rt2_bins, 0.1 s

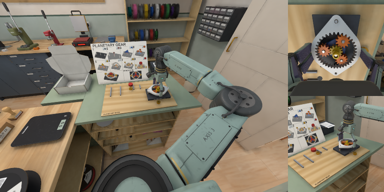R 700 -242 53, 0 0 -100, -100 9 0, 111. Camera 235 -20 491, 69 -18 -70, -25 -97 0

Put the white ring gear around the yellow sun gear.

0 128 128 125 128 128 128 32
